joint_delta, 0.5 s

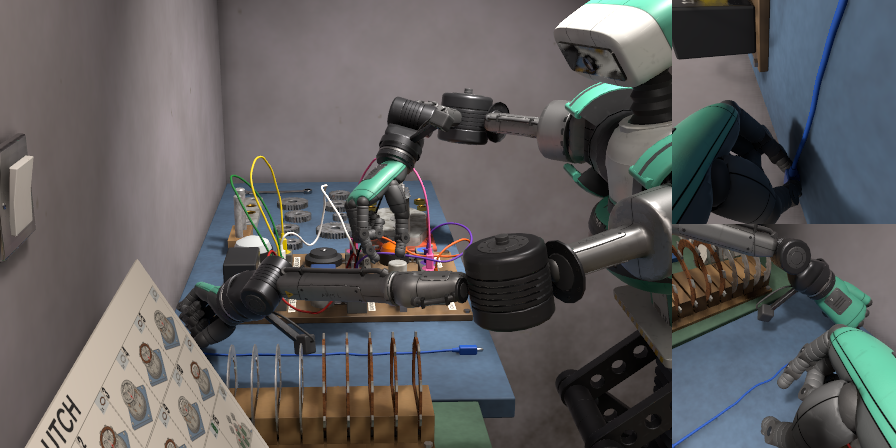R joints 99 45 -78 119 81 -60 54, 456 21 132, -19 32 -93, 86 50 0, 16, tips 14 25 124, 15 69 125, 6 44 74, -10 40 66, -21 39 59. L joints 92 29 -92 62 111 -24 -92, 756 83 7, 76 0 -65, 0 100 0, 1, tips 15 -36 123, 16 -59 124, 6 -45 63, -10 -43 56, -22 -41 51. Torso joints 190. Base. Camera 514 1379 591, 1 -96 -29, -100 -1 -2

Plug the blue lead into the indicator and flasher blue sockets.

R494493493505482505515501t500500500i500501500m500500500r500500499l500500500 L721521306660303540936499t501497500i501504499m500501500r500500501l500500501 T501 B500500500
